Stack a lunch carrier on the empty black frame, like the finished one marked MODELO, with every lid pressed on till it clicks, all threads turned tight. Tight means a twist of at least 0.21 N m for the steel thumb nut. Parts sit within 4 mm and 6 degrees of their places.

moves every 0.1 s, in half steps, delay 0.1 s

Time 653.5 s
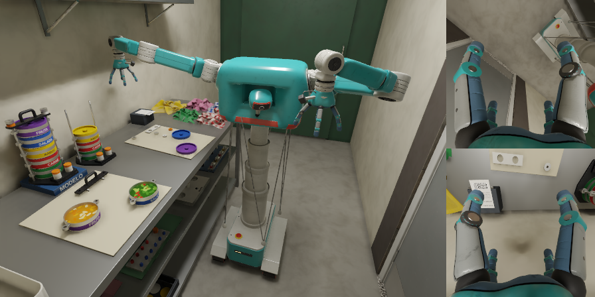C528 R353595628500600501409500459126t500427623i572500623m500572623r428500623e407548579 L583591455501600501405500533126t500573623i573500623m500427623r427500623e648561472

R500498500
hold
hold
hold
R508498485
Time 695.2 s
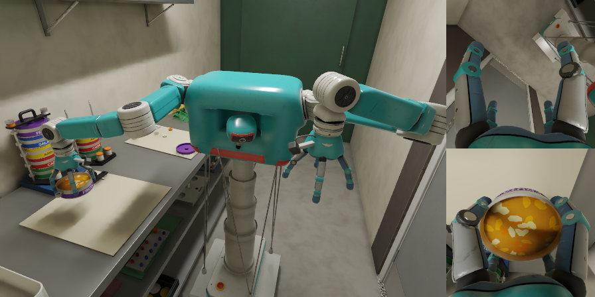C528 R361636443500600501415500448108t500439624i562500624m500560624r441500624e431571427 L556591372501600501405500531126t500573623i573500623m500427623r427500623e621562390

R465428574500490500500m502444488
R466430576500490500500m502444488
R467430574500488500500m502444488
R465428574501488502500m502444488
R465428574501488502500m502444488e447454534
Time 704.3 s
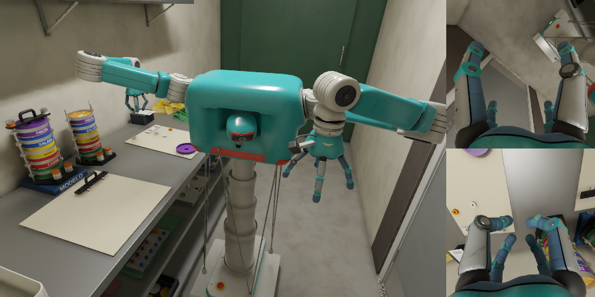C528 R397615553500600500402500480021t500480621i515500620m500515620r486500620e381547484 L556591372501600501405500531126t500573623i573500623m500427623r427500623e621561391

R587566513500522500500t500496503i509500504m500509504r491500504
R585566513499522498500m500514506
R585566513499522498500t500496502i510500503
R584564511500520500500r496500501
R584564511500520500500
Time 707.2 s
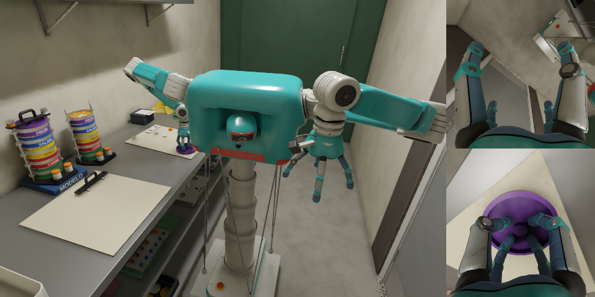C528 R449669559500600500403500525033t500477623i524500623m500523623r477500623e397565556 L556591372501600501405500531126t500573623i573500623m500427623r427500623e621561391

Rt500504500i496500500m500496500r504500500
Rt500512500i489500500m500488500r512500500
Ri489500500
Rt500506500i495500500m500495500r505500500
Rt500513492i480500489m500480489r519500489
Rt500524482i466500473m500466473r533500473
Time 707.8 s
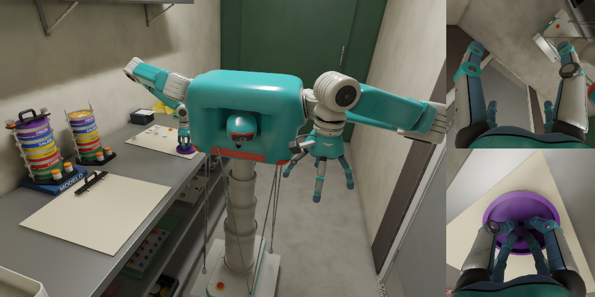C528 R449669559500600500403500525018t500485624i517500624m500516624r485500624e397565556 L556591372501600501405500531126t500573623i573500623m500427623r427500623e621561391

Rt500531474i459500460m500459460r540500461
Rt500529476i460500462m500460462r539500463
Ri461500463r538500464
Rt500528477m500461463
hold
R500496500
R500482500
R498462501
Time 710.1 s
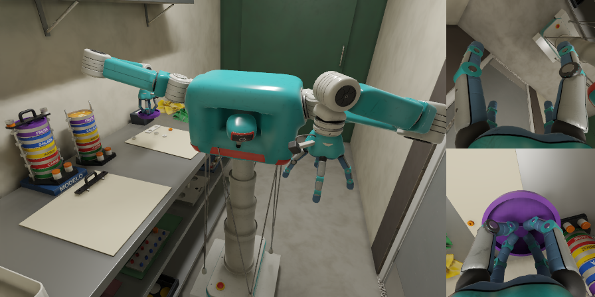C528 R396615566501600500401501483014t500487621i514500622m500514622r487500622e379547497 L556591372501600501405500531126t500573623i573500623m500427623r427500623e621561391

R416436512499480502500
R415436510498480501500
R415438510500480500500
R411442502501480502500
R411448494501482502500
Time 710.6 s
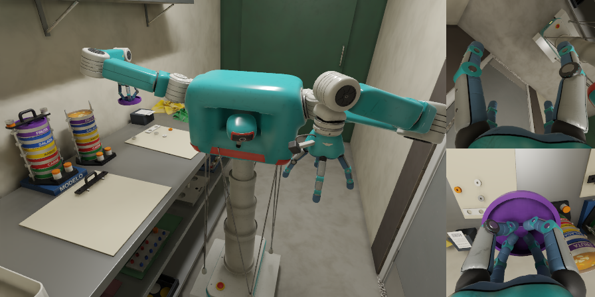C528 R372599568501600500406501465014t500487621i514500622m500514622r487500622e379545496 L556591372501600501405500531126t500573623i573500623m500427623r427500623e621561391

R408458483500486500500
R406468471498492501500
R407482458
R410492449
R411496444
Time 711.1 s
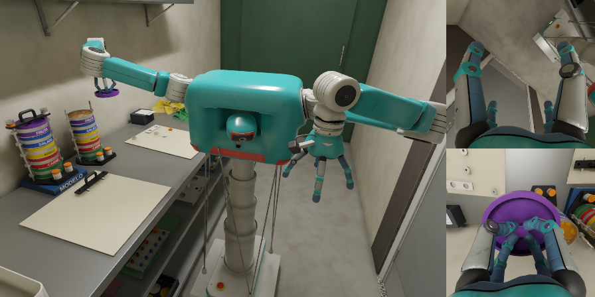C528 R349592561501600500409501458014t500487621i514500622m500514622r487500622e379545495 L556591372501600501405500531126t500573623i573500623m500427623r427500623e621561391

R411496444
R419500448
R432504457
R449514469
R465528479501500502500
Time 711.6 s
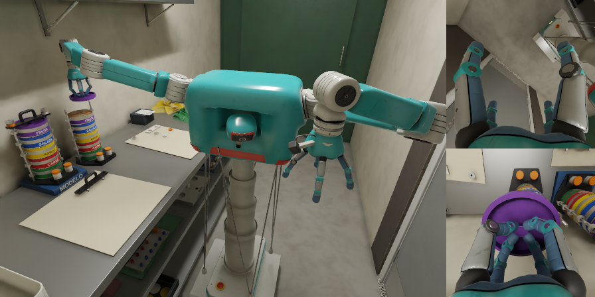C528 R328593547501600500409501458014t500487621i514500622m500514622r487500622e378548496 L556591372501600501405500531126t500573623i573500623m500427623r427500623e621561391

R480546489
R493556496
R500550500
R501534502t500528479m501461463
R501518502m501461463r538500465
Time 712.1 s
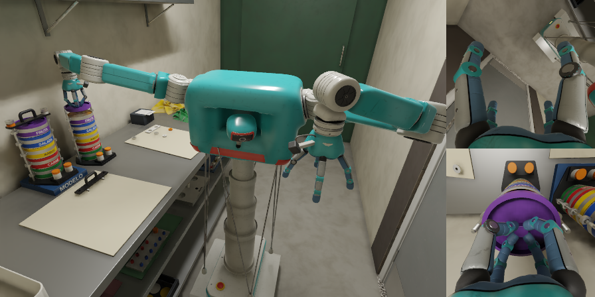C528 R324606545500600501409500458014t500487622i514500622m500514622r487500622e377553495 L556591372501600501405500531126t500573623i573500623m500427623r427500623e621561391

Rm501461463
Rt500528478m501461462
Rm501461463
Rm501461463
R502504499m501461462
R502512499m501461462
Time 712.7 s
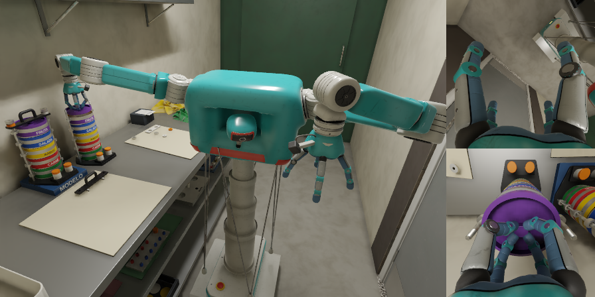C528 R324608545500600501409500458014t500487622i514500622m500514622r487500622e377553495 L556591372501600501405500531126t500573623i573500623m500427623r427500623e621561391

R502514501m501461462
R501514502m501461462
R501516502m501461462
R501518502m501461463
R500524500i461500463m501461463
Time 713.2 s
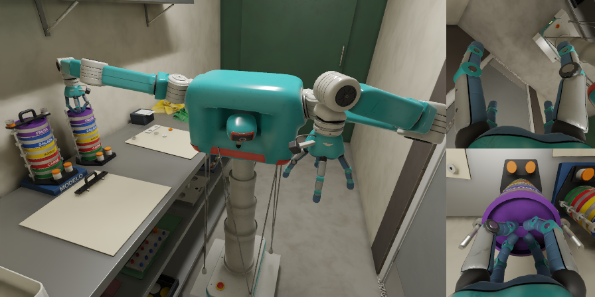C528 R324611545500600501409500458014t500487621i514500621m500514622r487500622e377555494 L557591372500600501405500531126t500573623i573500623m500427623r427500623e621561391

R499530502t500528477i461500464r538500463
R499532502
R500528500
R498518501
R499504502
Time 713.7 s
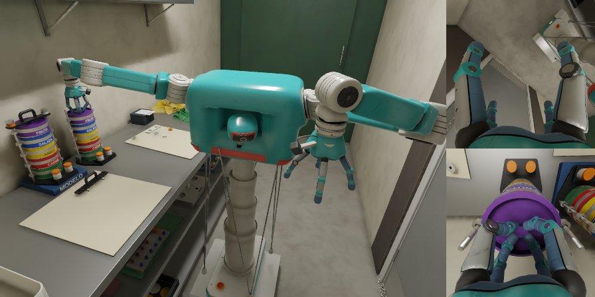C528 R324611545500600501409500458014t500487621i514500621m500514621r487500621e377555494 L557592372500600501405500531126t500573623i573500623m500427623r427500623e621561391

R501494502
R501486502
R502484501
hold
hold
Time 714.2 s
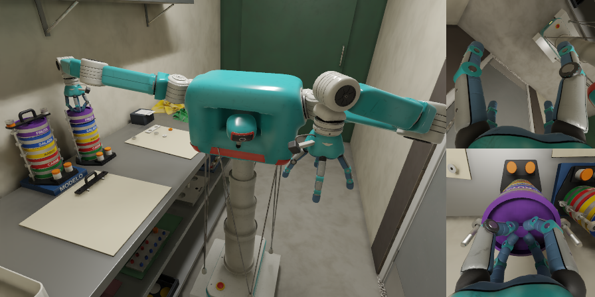C528 R324610545500600501409500458014t500487621i514500621m500514621r487500621e377554494 L556591372501600501405500531126t500573623i573500623m500427623r427500623e621561391

hold
R500502500501500502500
R500508500t500523485i468500475m500467475r532500475
R501506502t500508496i487500494m500487494r513500494
Rt500499500i501500500m500501500r499500500
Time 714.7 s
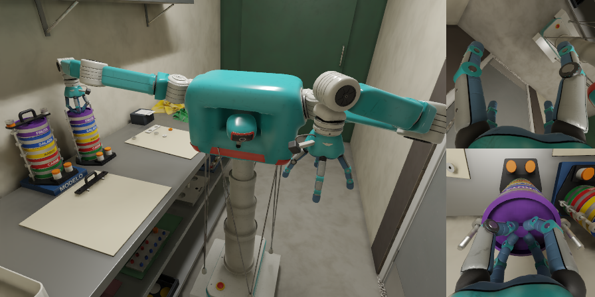C528 R324611545499600501409500458015t500486622i515500622m500515622r487500622e377555494 L556591372501600501405500531126t500573623i573500623m500427623r427500623e621561391

R501500502t500498500i502500500m500502500r498500500
Rt500497500i503500500m500503500r497500500
Rt500496500i503500500m500503500r497500500
Rt500490500i509500500m500510500r489500500
Rt500488501i511500501m500511501r487500501
Rt500487501i512500501m500512501r486500501
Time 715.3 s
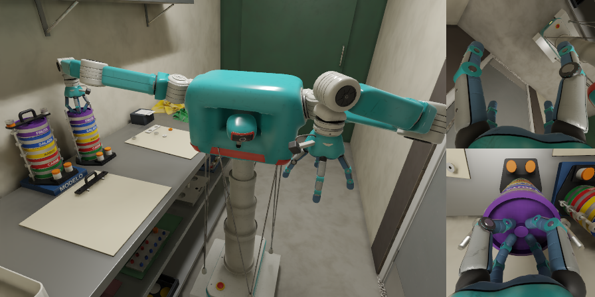C528 R324611545499600501409500458032t500477622i522500622m500522622r478500622e377555494 L556591372501600501405500531126t500573623i573500623m500427623r427500623e621561391

Rt500490502i510500502m500510501r489500501
R500500500t500492502i508500502r492500501
R500496500t500502500i497500500m500495499r505500499
R500488500t500517494i477500491m500475490r526500490
R501468502t500530485i461500476m500459476r541500476
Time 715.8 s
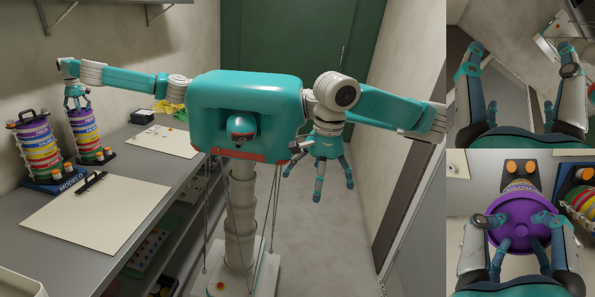C528 R324609545500600501409500458026t500478620i518500620m500518619r482500619e377554494 L556591372501600501405500531126t500573623i573500623m500427623r427500623e621561391

R500448500t500531481i460500470m500460470r541500470e505476505
R503440497t500489505i516500507m500516507r484500507
R507440490m500521511
R513454473r479500510
R521470457
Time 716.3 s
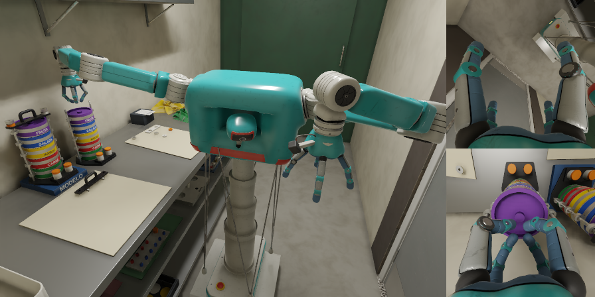C528 R325596542499600501409500458033t500476622i522500622m500522622r478500622e379549491 L556591372501600500405500531126t500573623i573500623m500427623r427500623e621561391

R530484437
R538494421
R543498411
R546500408
R546508408
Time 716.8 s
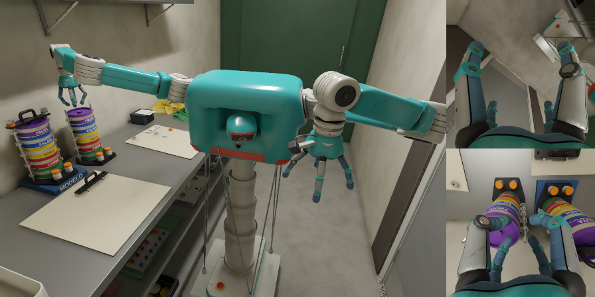C528 R335595520499600501409499458040t500473623i526500623m500527623r474500623e387548468 L556591372501600501405500531126t500573623i573500623m500427623r427500623e621561391

R545518410
R540536416e551512425
R537554425e548522434
R532570437
R527582449
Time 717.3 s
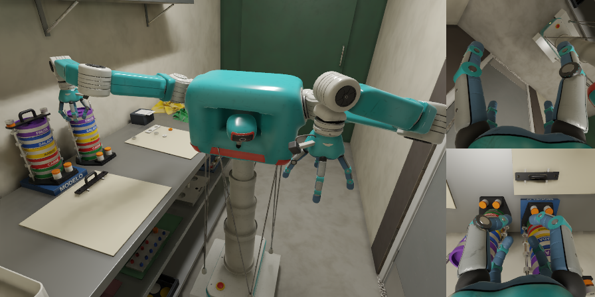C528 R346607498499600501409500458040t500473623i526500623m500527623r473500623e400553448 L556591372501600501405500531126t500573623i573500623m500427623r427500623e621561391

R521590457
R520594461499498498500
R519594463
R519592463
R517584466
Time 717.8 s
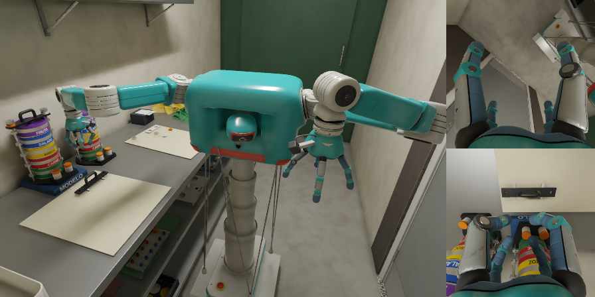C528 R351633486500600501410500457040t500473623i526500623m500527623r473500623e406567439 L556591372501600501405500531126t500573623i573500623m500427623r427500623e621561391

R515572471e517534487
R511554480
R507534488
R505514495
R501502498
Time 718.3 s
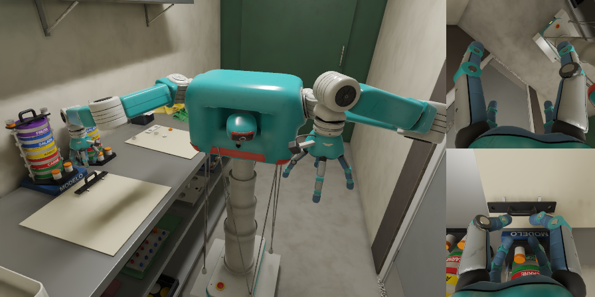C528 R354646481500600501410500457040t500473623i526500623m500527623r473500623e409574437 L556591372501600501405500531126t500573623i573500623m500427623r427500623e621561391

hold
hold
R501514502
R501532502
R500546500
R500552500
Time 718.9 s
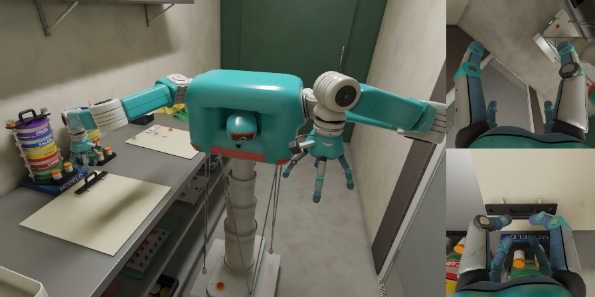C528 R354652481500600501410500457040t500473623i526500623m500527623r473500623e409578437 L556591372501600501405500531126t500573623i573500623m500427623r427500623e621561391

R500546500
R501532502
R501516502
hold
hold
